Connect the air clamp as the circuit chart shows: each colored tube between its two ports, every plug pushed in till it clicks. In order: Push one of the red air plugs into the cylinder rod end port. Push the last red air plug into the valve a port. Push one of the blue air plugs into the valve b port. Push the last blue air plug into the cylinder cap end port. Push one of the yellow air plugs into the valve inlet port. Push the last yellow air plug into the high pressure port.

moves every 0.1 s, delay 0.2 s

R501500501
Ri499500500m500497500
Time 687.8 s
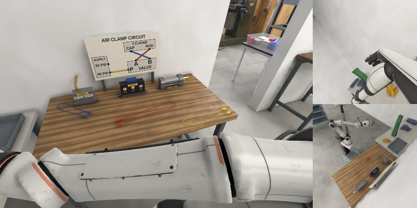C539 R383556276413508452452469582136t521485675i530648677m506649678r482650673l460647646e555545272

Ri497500500m500473498r500485502l500497502
Ri494500500m501438479r501441491l502469509
Ri493500499m502424446r502417458l509424494
Rm503446440r503431425l510415454
Rm502478458r502470436l506447436
R500499500m501496484l501487453
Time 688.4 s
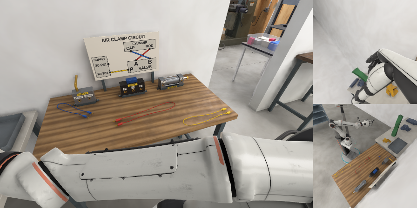C539 R383556276413508452452469582099t521484675i522644678m508566627r484562628l468568637e555545272

Rm500499491r501500492l500501479
Ri500501500m500500494r501500497l501501493
R502503504t500506501i500496500l501501495
R503510509t500511501i500490500
R503512511500498499500t500513501i500488500
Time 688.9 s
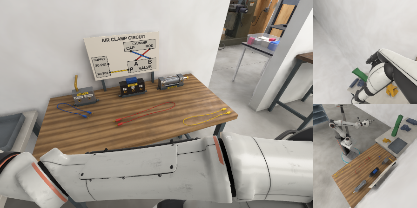C539 R383557277413508452452468582091t522488676i522640678m509562606r486557594l470555585e555545272

R503511510501495498500t500513500i500489500
R503510510502494496500t500512500i500488500
R502511511502494495500t499512500i499488500
R502509511503493495500t500513500i500489500
R502510511504490494500t500512500i500489494
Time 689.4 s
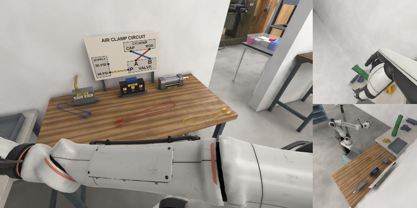C539 R384564282418515444443469576061t521509677i521620678m509562606r486557594l470556585e551544265

R502511511504489493500t500510499i500488488
R502513511505488492500t500509494i501488481
R502514513507485491500t501510486i502489485
R502516516509481490500t501508483i502490491
R502518517511479489500t500503491i502490498
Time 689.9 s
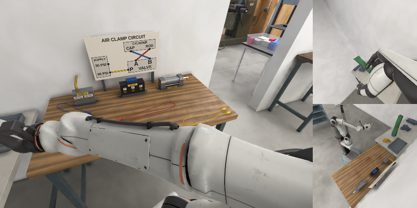C539 R386571286434530431425471560034t522525670i523601659m509562606r486557594l470556585e538540260

R503518516512478490500t501505491i501494499
R503516515513478492500t502510495i501496500
R502515515514478493500t502511496i500498500
R501515514514479494500t501508499
R501515513514479495500
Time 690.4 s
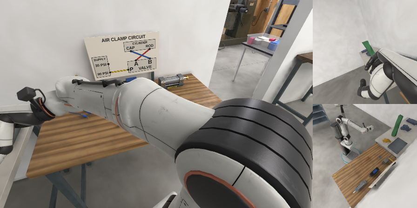C539 R390583295475558423404478515016t524539655i525591657m509562606r486557594l470556585e515535274

R502515513515479496500
R502514512516479498500t500501500
R502513511516479500500t500499499i500497499m500500499r500500499
R502514510515479501500t500498500i500499500m500500499r499500500
R503514510515480502500t500501500m500501500
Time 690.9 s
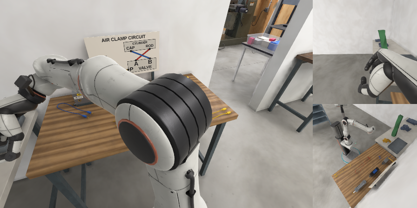C539 R392592302503578438404485476013t524542655i525590657m509562605r486557594l470556585e498537288

R503514510515480503500i500501500m500500501
R504513510515479505500
R504514510515479506500
R504514509514480507500
R505515509513480508500
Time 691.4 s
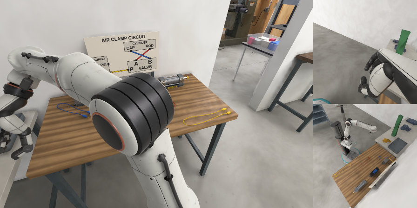C539 R394601309516593467422492438012t524543655i525591657m509562606r485557594l470556584e489540294

R505514510512480510500
R506514510512480511500
R506514510511480512500
R506514510509480513500
R507515511508480514500
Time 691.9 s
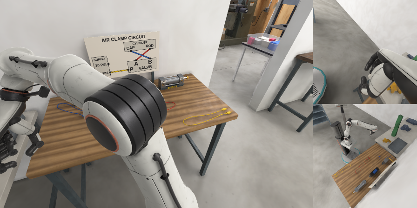C539 R395611317503600496456498410012t524543655i525591657m509562606r485557594l470556584e488540293

R507516512507480514500
R507516512506480515500
R507516512504480515500
R507516513503480515500
R507517513502479516500
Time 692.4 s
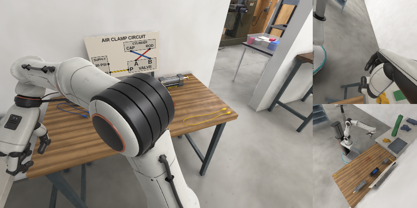C539 R397619323478597503488501401012t524543655i525591657m509562606r485557594l470556584e491539293

R507517514500479516500
R507517514498480515500
R507518515497480515500
R507519516496480515500
R507520516494480514500
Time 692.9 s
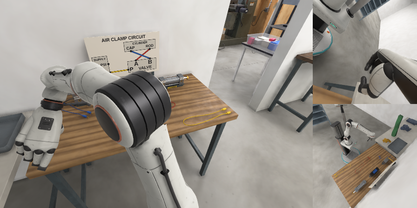C539 R398628330450586488527502404012t524543655i525591657m509562606r485557594l470556584e488542299

R506520516493480513500
R506520516493482511500
R505519515493484510500
R504517513493485509500
R504515512493487507500
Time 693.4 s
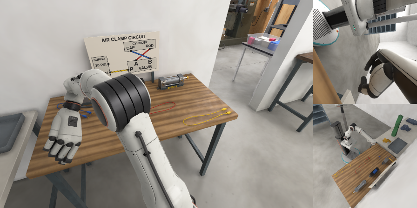C539 R401638337441569458559502419012t524543655i525591657m509562606r485557594l470556584e479552316

R503512509495490505500
R503510508496492503500
R502507505497494502500
R502505503498497502500
R501502501499499501500
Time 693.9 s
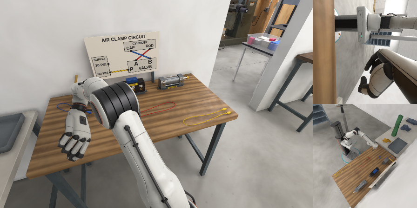C539 R402644341445558441573500432012t524543655i525591657m509562606r485557594l470556584e472563326

hold
hold
hold
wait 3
R502498499
hold
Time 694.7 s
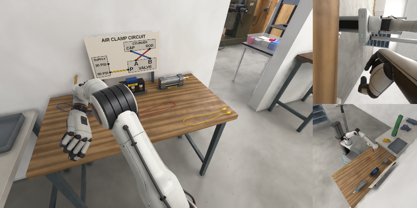C539 R402645342445557440574500433012t524543655i525591657m509562606r485557594l470556584e471564327

hold
hold
B502499498
B509493490
B520485479
B531476467
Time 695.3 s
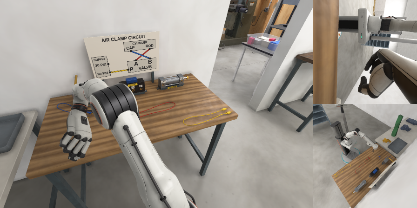C539 R403644342445557440574500432012t524543655i525591657m509562606r485557594l470556584e472564328

R502499503 B540470459
B545465453
B546464450
B544465451
B540469456
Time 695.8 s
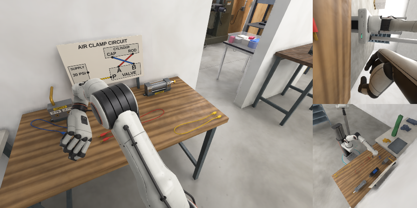C539 R403644342445557440574500432012t524543655i525591657m509562606r485557594l470556584e473564331

B534474464
B524482474
B511491487
hold
hold
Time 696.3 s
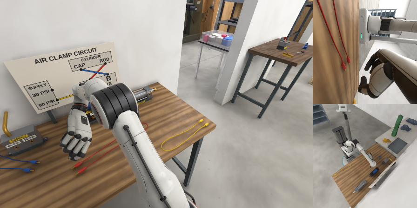C540 R403644341445557439574500433012t524543655i525591657m509562606r485557594l470556584e472564325

hold
hold
hold
hold
R505506503
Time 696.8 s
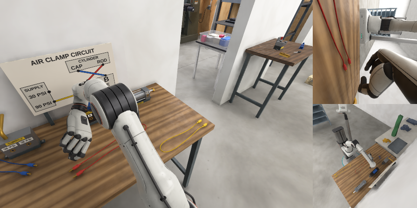C539 R403644342445557439574500433012t524543655i525591657m509562606r485557594l470556584e472564326

R510513506501500499500
R513520509
R515522509502500499500
R514521509502500499500
R511516507502500499500
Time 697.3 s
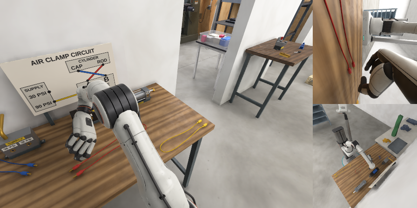C539 R408654346446559440574500433012t524543655i525591657m509562606r485557594l470556584e472566329

R508511505
R505506503
R503502501
hold
R501499500
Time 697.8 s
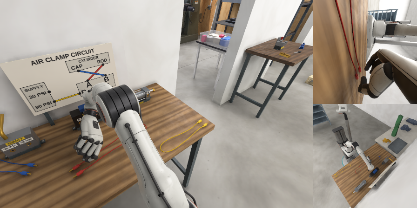C539 R411658348446560441574500433012t524543655i525591657m509562606r485557594l470556584e472568332

hold
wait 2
R500502497500502500500
R499506495500504500500
R499510494
R499512494
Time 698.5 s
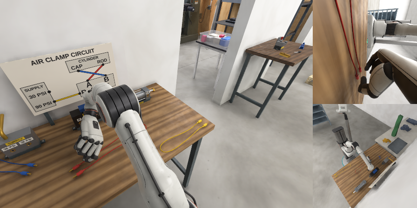C539 R410660347445560442572500431012t524543655i525591657m509562606r485557594l470556584e473567331

R498512495
R499510496
R500507497
R500504498
R500501499
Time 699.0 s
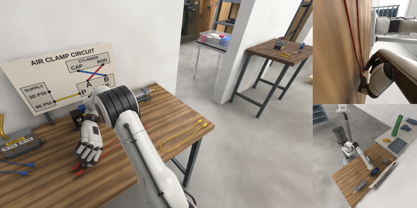C539 R409666345444560443572500430012t524543655i525591657m509562606r485557594l470556584e471569332

hold
hold
R501500500
R501501500
R501502499
R501502499
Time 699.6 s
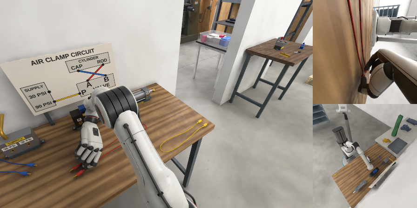C539 R409667345444560443572500430012t524543655i525591657m509562606r485557594l470556584e471569332

R501502499
R501502500
R501502500
R501502500
R501502499
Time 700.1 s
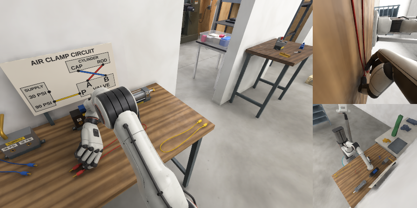C539 R409668345444560443572500430012t524543654i525591657m509562606r485557594l470556584e471570332

R501499499
Ri500499500
Rt502500500
hold
hold
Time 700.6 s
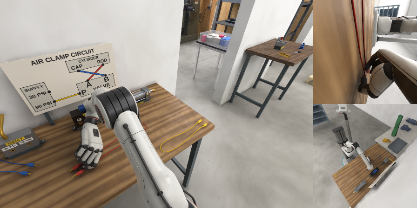C539 R409668345444560443571500430011t524543654i525590656m509562606r485557594l470556584e471570332

hold
hold
R499499497t502500501
R496498494
R493498491i499500500
R492499491
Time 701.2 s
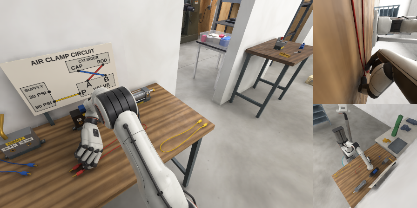C539 R408668344444560443572500430011t525543655i525590656m509562606r485557594l470556584e470570332

R492499492t500499500i499500500
R493500492i500499500
R495501494500501500500i500499500
R498501496t499500500i500500499
Ri500501500
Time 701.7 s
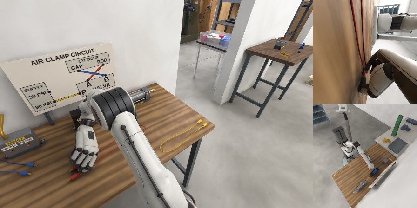C539 R404668340444560443571500430011t525543654i525590657m509561606r485557594l470556584e469569330

Ri500501500
Ri500500501
hold
Ri500499500
Rt501502501i500497500
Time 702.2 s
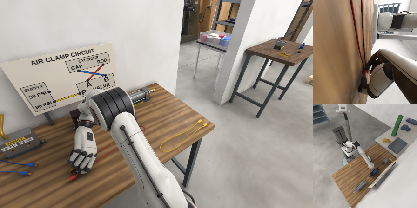C539 R404668339444560444571500429012t524543654i525591657m509562606r485557594l470556584e469569330

R500500499t501504500i501494499
R500501499
Rt500504500i500495500
Ri500495500
hold
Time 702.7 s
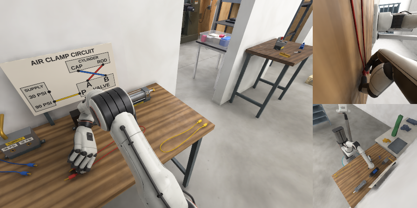C539 R403668339444560444571500429007t524546655i525586656m509561606r485557594l470556584e468569330

Rt501503500i501495500
Rt501504500i501494500
hold
Rt500499499i500499499
Rt501503498i501496497m500500499r500500499
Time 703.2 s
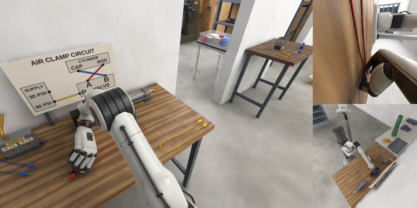C539 R403668339444561443571500430001t524550655i526583658m509561605r485557594l470556584e468569330

Rt501506497i501493496m500500496r500500496l501500496
Rt501508497i501491496m500499495
Rm500500495r500500496l501501496
Ri501492497m500500495r500500496l501501496
R501500500m500500495r500501496
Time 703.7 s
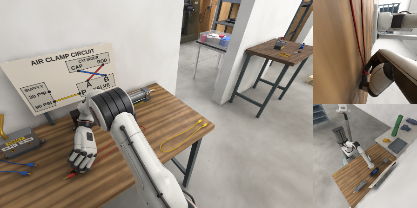C539 R403668339444560443571500429000t524551654i526582656m509561601r486557590l470556581e468569330

R501493501m500500496r500501496l501501497
R502484502m500500496r500501496l500501497
R506472506500503500500t501504498i501494498m500500496r500501496l500501497
R511463511500508500500t501503499i501496499m500501496r500501497l500501497
R519466520500512501500i501496498r500502498
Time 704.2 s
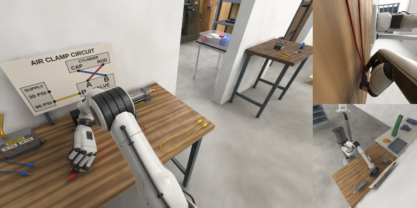C539 R404664340444561444570500429000t524551654i526581657m509561594r486557584l470558576e471566328

R527475530499514501500t501505498i501495497m500502498r500502498
R533486537499515500500t501506498i501494497l500501499
R535494539499516500500t501506497m500501499r499502498
R535498539500517501500t501507497i501493497
R535499539500517500500
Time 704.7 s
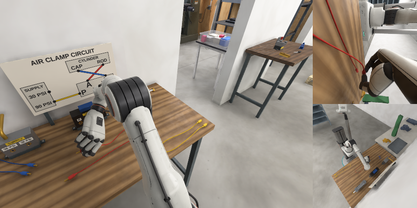C539 R416650356432561460551500414000t524551655i526581657m509564590r486560580l469559573e485559329

R536498539500518500500t501508497m500500499
R535499539500519500500
R535499538501519500500
R533499537501519499500
R533498538501520499500
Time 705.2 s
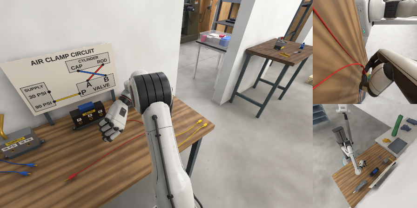C539 R436650381421560487516499401000t524551655i526581657m509564589r485561580l469560573e499558334

R533498538501520500500
R534498538501520500500
R533498537501520499500
R533498538501520499500
R533498538501520500500
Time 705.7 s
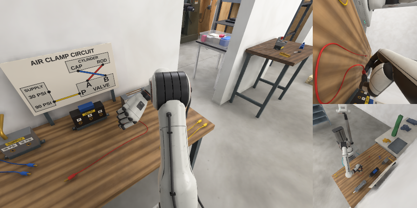C539 R453650401421560513483499402000t524551655i526581657m509564589r485561580l469560573e511558335

R532498538501519500500
R532498537501519499500
R532498538501519499500
R532498538501518499500
R532498538501517499500
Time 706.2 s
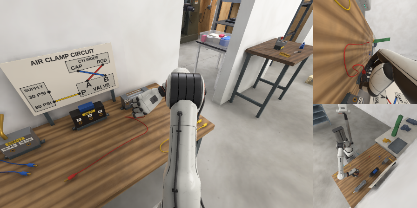C539 R471649424431560540449499414000t524551655i526581657m509564589r485561580l469560573e520560337

R530498537501516500500
R525498536501515500500
R519499535501513499500
R512498533501511499500
R504498530502509499500
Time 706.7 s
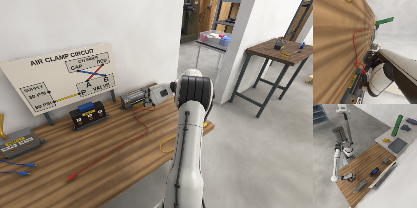C539 R489649447446561559425499433000t524551655i526581657m509564589r485561580l469560573e526566341

R497498524502507499500
R492498518501504500500
R492499512501502500500
R494499507t500506497
R496498502i501494497
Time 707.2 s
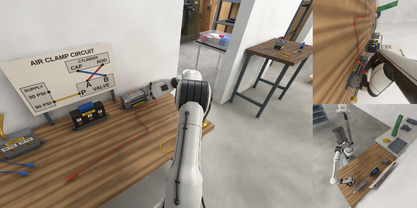C539 R489649460453561564419499441000t524551655i526581657m509564589r485561580l469560573e526571346

Rt500503498i500497498
Rm500500502r500500501l501499501
hold
Rt501504499i501496499m500500503r500500502
hold
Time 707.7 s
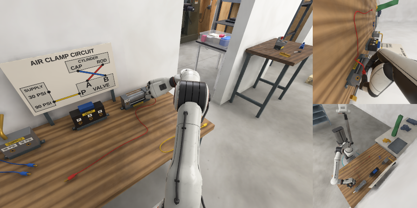C539 R488649461453560565419500441001t524550654i526581657m509564590r486560580l469559573e526571346

hold
R499499498
hold
R499498498r500499500l501500501
hold
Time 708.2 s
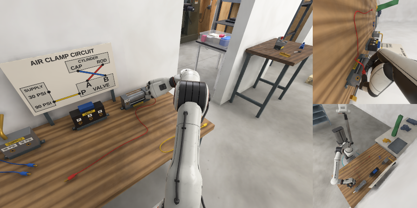C539 R488649461453560565419500441001t524550655i526581657m509564592r486560582l469559574e526571346

hold
hold
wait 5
R500503500
R500508501
R500512501
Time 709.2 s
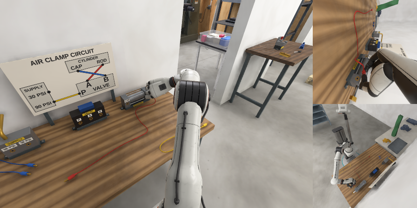C539 R488649461453560565419500441001t524550655i526581657m509564592r486560582l470559574e526572346

R500513502
R500512502500499500500
R499510502
R498505503
R498502502
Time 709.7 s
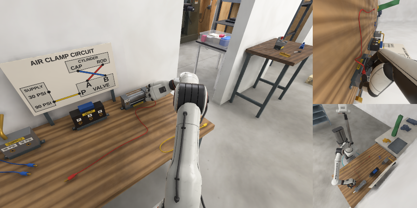C539 R488656463452560564420500441001t524550655i526581657m509564592r486560582l470559574e526577349

hold
R499498499
hold
hold
hold
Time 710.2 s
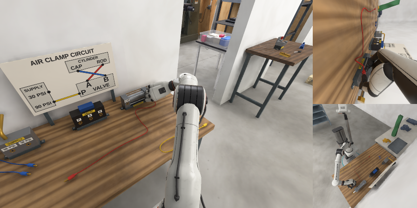C539 R487657464452560564420500441001t524550655i526581657m509564592r486560582l470559574e526578350

hold
R499498500
R498498501
R497499502
R498500502
R498499502
R498498502
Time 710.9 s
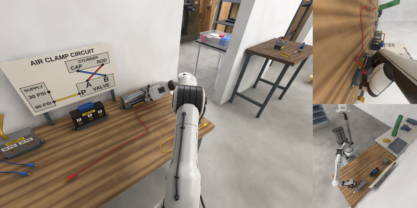C539 R486657465452560564420500441001t524550655i526581657m509564592r486560582l470559574e526579351

R497498501
hold
Ri500495497r500501500
R499499500t500505498m500500499r500501499l500500499
Rt500506497i501494497m500500498r500501498
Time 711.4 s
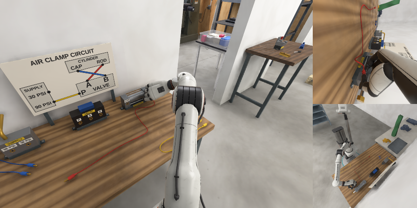C539 R486657466452560564420500441001t525550655i526581657m509564592r486560582l470559574e525580351

Rt500507497i501494497l500501498
Rt501510496i502491496l500500499
R498498500t502516492i503485492m500500501r499500500l501500501
Rt502522489i504480488l501500501
R497499501m500500499r500500499l501500500
R497499502r500501499l500500499
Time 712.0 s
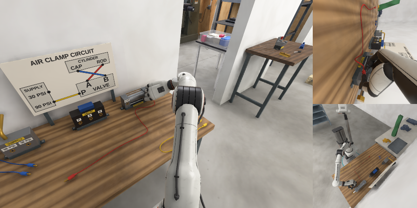C539 R486657466453560564419500441000t525550654i526580656m509564591r485560581l469559573e525580352

R496499503
R495499503t503522489r500501499
R495499503
R494499504
R493499505
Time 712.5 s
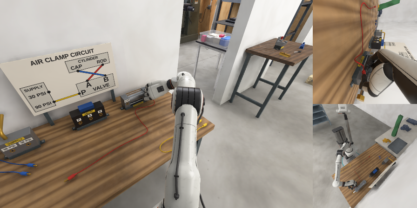C539 R485657468453560564419500441000t525551654i527580657m509564589r486561580l469559573e525581352

R493499506
R492499507
R493499506
R493499506
hold
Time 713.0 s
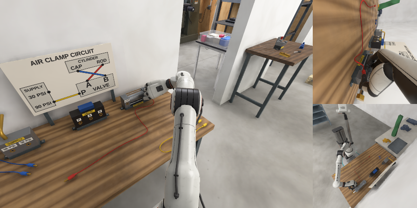C539 R484657470453561564420500441000t526551654i527580656m509564589r486561580l469559572e524583354

hold
hold
R495499503
R496499501
R498499499
R499499498
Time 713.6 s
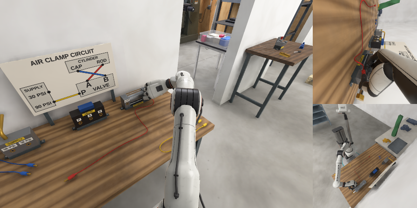C539 R484657469453560564419500441000t526551654i527580656m509564589r486561580l469559572e524583353

R500499496
R500499495
R500499495
hold
hold
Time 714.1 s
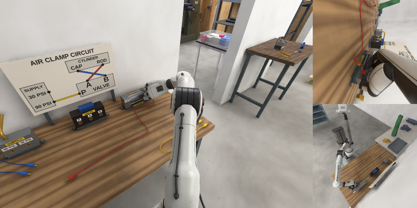C539 R484657469453560564419500441000t525551655i527580657m509564589r486561580l469559572e524581352

R500499497t501512494i501489494
Rt501500500i500499500
R500499497t500499500i500501500
R500499497t501498500i501502500
Rt500498499i500502499
R501498497t501498500i500503500
